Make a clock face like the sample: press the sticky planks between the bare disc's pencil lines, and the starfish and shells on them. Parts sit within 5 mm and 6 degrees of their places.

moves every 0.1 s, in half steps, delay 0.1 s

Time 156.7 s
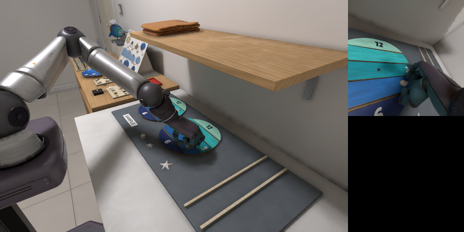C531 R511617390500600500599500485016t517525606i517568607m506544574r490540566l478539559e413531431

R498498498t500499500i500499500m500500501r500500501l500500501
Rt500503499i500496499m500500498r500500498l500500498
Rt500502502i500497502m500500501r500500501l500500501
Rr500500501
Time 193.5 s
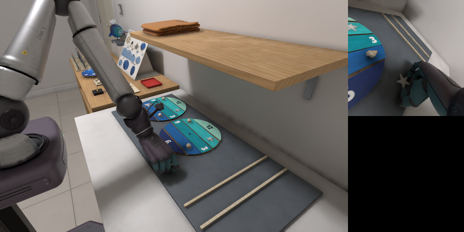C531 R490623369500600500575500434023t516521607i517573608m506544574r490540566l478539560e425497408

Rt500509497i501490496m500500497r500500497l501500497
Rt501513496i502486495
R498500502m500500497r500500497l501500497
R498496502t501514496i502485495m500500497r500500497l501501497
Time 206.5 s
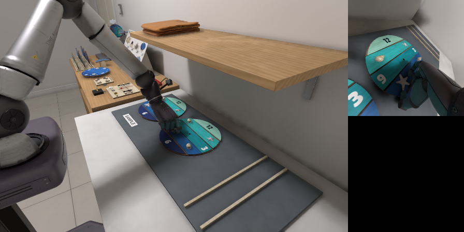C531 R494621419500600500569500427031t515516607i516578608m507545563r490543556l478542551e426499410

Rt501505500i501494499m500499510r500497508l501498507
Rt501508499i501491497m500500504r500499503l500499503
Rt501500499i500501500m500500503r500500502l500500502
Rt500497499i499505501
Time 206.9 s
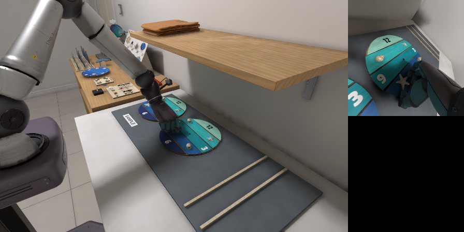C531 R494621419500600500569500427023t516520607i517572606m507544571r490540563l479539557e426499410

hold
R500494498t499497500i499504500r500500502
R500490498t500499500i500501500e504494491
R503486503
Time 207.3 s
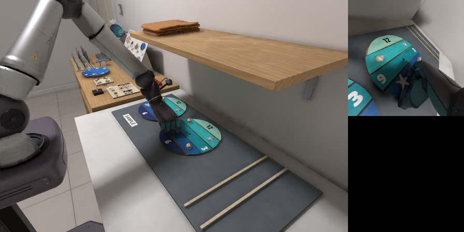C531 R494620419500600500569500427029t516517607i516577607m507543574r490540565l479539559e426499410

R507490508i500499500
R506492509
hold
hold
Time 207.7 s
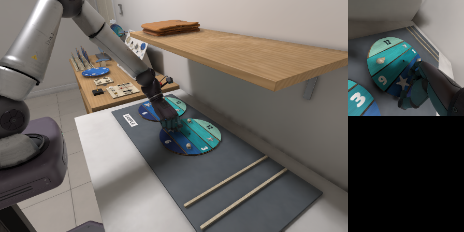C531 R494619420500600500569500427029t516517607i516577607m507543574r490540566l479539559e426498408

Rt500501500i500498500
Rt501512500i501488501
hold
Rt501510500i501488500
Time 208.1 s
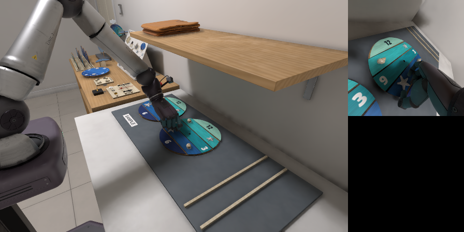C531 R495619421500600500569500427024t516520607i516573608m507543574r490540566l479539559e426498408

Ri501494499
Ri501494500
Rt500505500
Rt500498499i500497499
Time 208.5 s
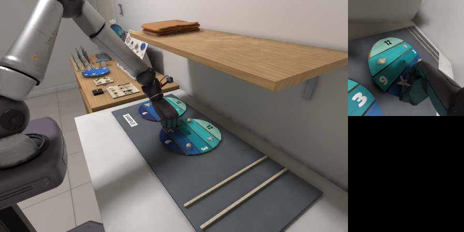C531 R495619421500600500569500427008t517530607i518562608m507543574r490540566l479539559e426498409

Ri500499499
Rt500502500
Rt500504500
hold
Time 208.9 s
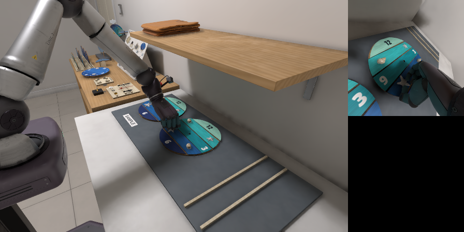C531 R495619421500600500569500427007t517530606i518559607m507543574r490540566l479539559e426498409

Rt500501499i500498500
Rt500499500i500500501
Rt500501499i500498499
R500502498t500502500i500501500
R500508498
R500512498
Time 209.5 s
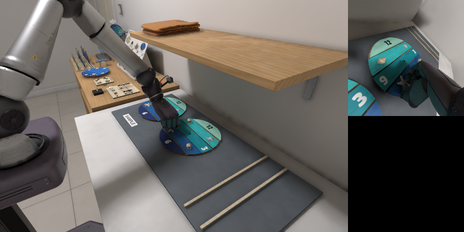C531 R495619421500600500569500427002t517534606i518558607m507543574r490540566l479539559e426498409

R500516498
R500514498
R498516498
hold
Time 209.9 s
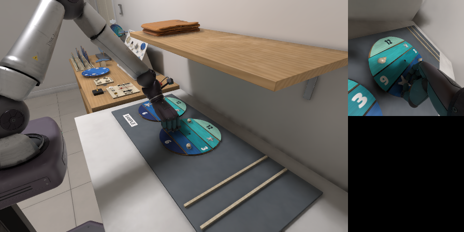C531 R495620420500600500569500427000t517536605i519559606m507543574r490540566l479539559e427500410

Rt501502500i500498500m500500499r500500498l500500499
Rm500500497r500500497l500500498
Rr500500497l500500497
Rm500500497r500501498
Rr500501498
R498510500
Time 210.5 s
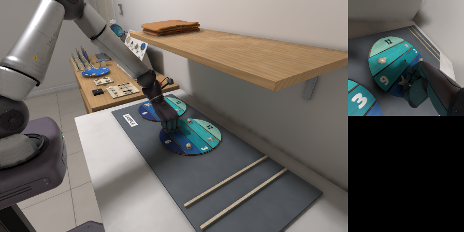C531 R495621420500600500569500427000t517536604i519559606m507544570r490541563l478539556e427500410

R498502500
R496490499
R495474497
R486458491
R464448478t500498500i500502500m500500502r500500501l500500501
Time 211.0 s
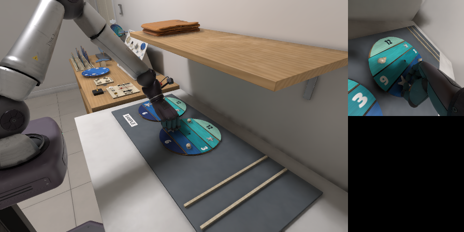C531 R495619421500600500569500427000t517537604i519557606m507544570r490541562l478539556e426499409

R438446464t499489501i498511501r500500502l500500502
R409448448t498479504i497522504m500500502r500499503
R392452438t497478512i497524513m499500502r500500502l500500502
R391454436t497484511i498517511m499500503r500500502e437436431
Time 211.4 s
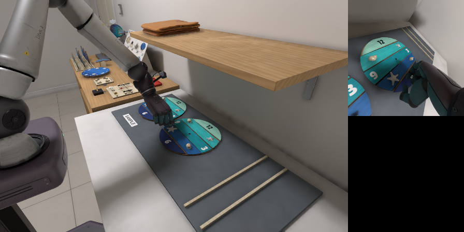C531 R486610416500600500569500427015t517527606i517569608m507543572r490541564l478539558e419490402

R407458446t498490507l501500501
R435464462i500502501m500500501
R462474478t499497501
Rt501498501
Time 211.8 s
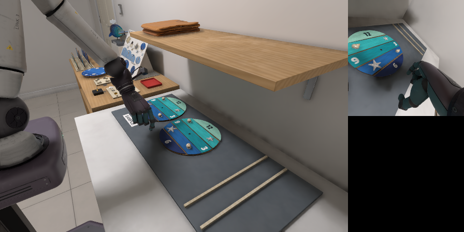C531 R469603407501600501569500427041t514509617i515586619m506543574r490541566l479539559e409480391

hold
R498498498
hold
hold
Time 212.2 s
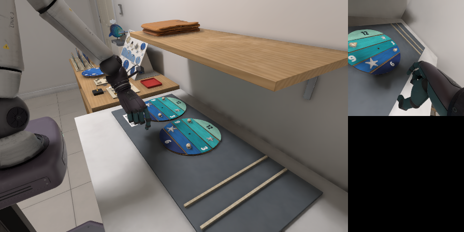C531 R467601406500600500569500427042t515507618i515586619m506543574r490541566l479539559e408478389

hold
hold
hold
hold
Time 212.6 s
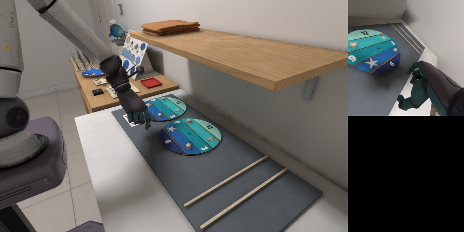C531 R467601406500600500569500427042t515507618i515586619m506543574r490541566l479539559e408478389

hold
hold
hold
hold
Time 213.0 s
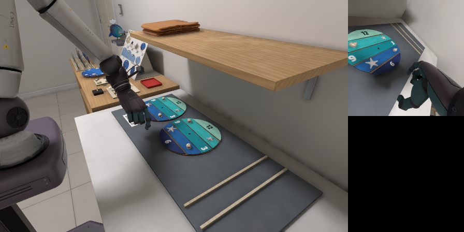C531 R467601406500600500569500427042t515507618i515586619m506543574r490541566l479539559e408478389

done
